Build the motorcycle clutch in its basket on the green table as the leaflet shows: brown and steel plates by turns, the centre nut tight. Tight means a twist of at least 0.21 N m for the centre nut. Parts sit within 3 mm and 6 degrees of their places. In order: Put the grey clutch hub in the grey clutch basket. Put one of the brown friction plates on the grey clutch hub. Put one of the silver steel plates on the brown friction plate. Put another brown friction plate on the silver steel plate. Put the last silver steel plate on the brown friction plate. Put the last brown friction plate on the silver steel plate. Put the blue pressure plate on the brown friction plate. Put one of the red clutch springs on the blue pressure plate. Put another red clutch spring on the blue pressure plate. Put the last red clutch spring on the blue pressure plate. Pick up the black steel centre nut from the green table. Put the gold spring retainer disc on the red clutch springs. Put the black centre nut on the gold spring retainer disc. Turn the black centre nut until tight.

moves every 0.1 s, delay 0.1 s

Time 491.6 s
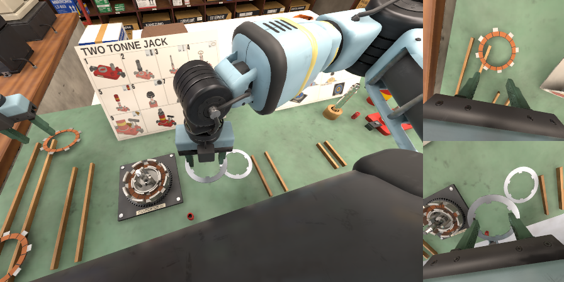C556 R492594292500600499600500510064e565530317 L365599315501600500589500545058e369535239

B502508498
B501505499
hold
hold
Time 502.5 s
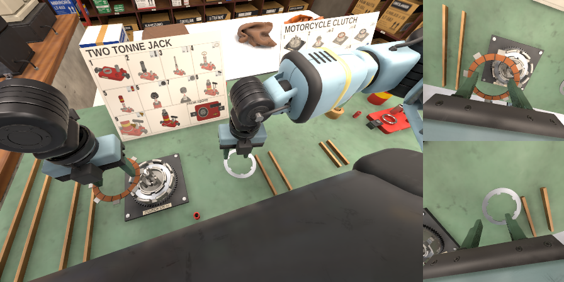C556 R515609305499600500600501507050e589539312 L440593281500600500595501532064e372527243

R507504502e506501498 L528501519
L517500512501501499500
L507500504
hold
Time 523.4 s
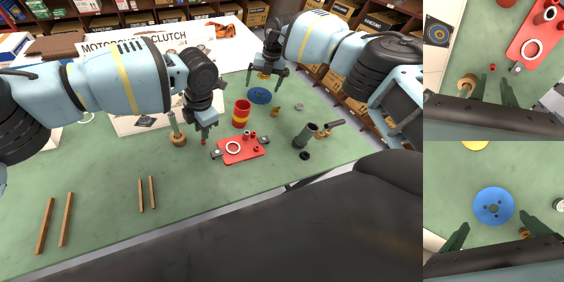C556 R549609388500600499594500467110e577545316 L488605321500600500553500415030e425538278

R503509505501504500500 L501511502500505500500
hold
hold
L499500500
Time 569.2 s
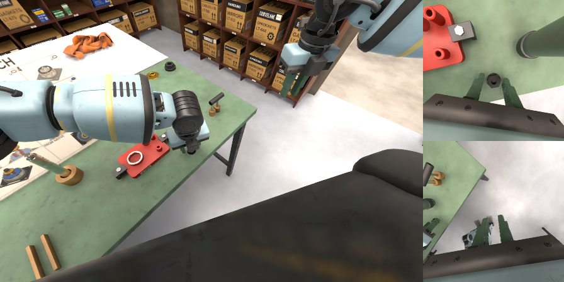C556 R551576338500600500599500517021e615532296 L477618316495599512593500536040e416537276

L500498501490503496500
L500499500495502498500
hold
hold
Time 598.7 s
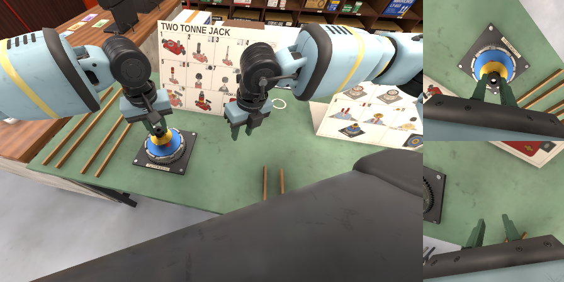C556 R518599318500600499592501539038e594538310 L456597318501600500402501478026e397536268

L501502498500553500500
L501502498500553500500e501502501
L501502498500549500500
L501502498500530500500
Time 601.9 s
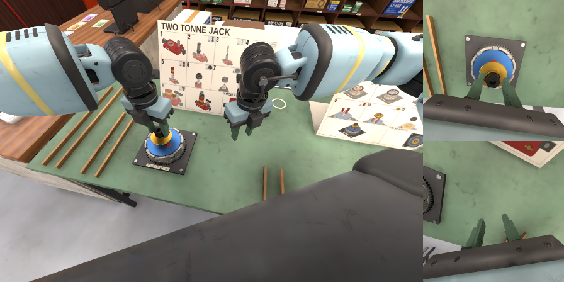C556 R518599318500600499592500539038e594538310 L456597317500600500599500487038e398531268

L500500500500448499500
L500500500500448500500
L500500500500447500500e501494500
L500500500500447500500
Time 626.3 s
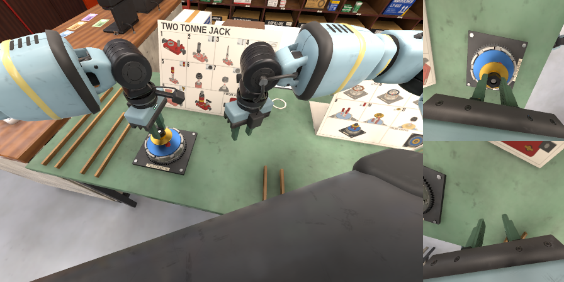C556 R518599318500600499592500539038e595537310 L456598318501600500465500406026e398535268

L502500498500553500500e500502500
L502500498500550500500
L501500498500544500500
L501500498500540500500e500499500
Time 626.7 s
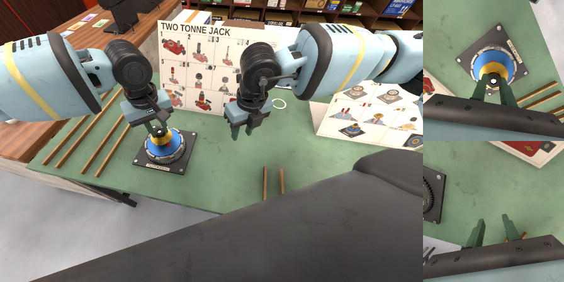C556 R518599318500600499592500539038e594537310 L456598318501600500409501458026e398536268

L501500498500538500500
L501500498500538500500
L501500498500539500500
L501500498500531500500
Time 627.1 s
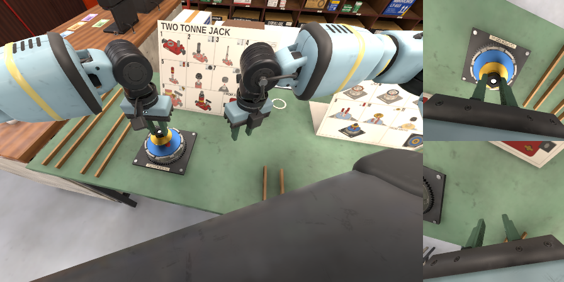C556 R518599318500600499592500539038e594537310 L456598318501600500401501515026e398537268

L501500498500515500500
hold
hold
L501500498500511500500
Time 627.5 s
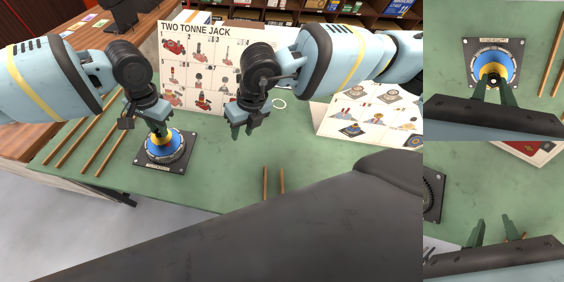C556 R518599318500600499592501539038e594537310 L456598318501600500409500541026e397537268

L501500498500521500500e500498500
L501500498499524500500
L501500498499523500500
L501500498500515500500
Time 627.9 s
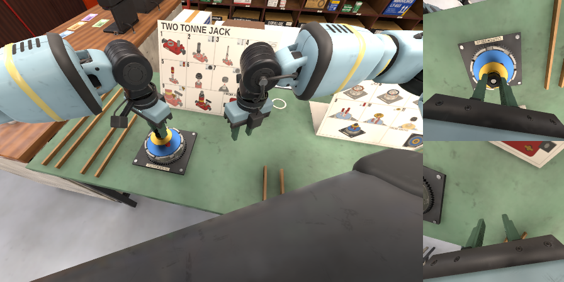C556 R518599318500600499592500539038e594537310 L456598318501600500420500560026e397537268

hold
hold
L501500498499503500518
hold
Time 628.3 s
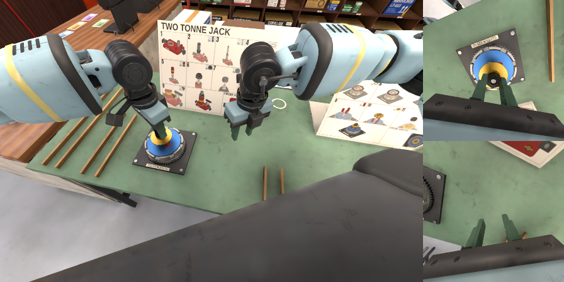C556 R518599318500600499592501539038e594537310 L456598318501600500428500569026e397537268

L500500499500501500500
hold
L500498500
L500486500
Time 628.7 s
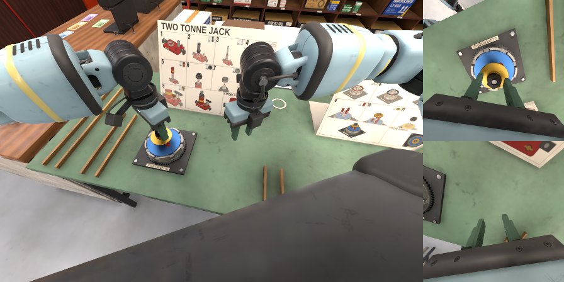C556 R518599318500600499592500539038e594537310 L456598317501600500429501570044e397537268

L500472500
L500462500e500480498
L500459501e501475498
L500464501
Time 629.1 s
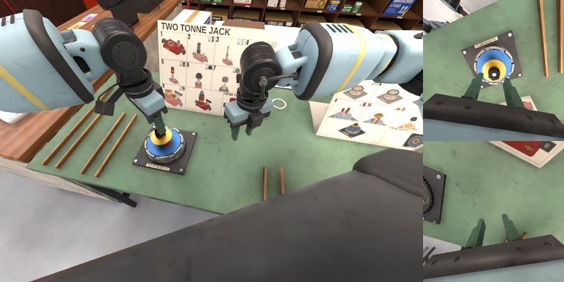C556 R518599318500600499592500539038e594537310 L456587317501600500429500571044e397532267

L500473500
L500487500
hold
L500500500
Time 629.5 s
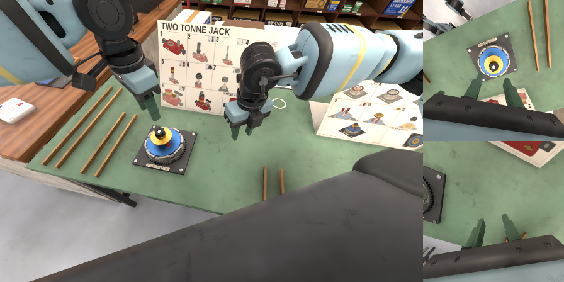C556 R518599318500600499592500539038e594537310 L456576317501600500429500571044e398526267

hold
hold
hold
hold
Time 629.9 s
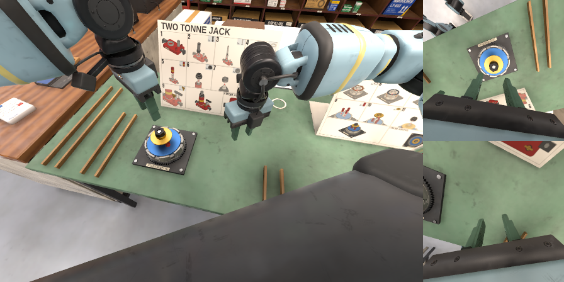C556 R518599318500600499592500539038e594537310 L456576317501600500429500571044e398526267

hold
hold
hold
hold
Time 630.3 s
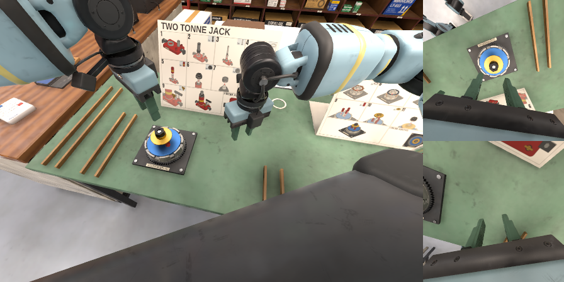C556 R518599318500600499592500539038e594537310 L456576317501600500429500571044e398526267

done
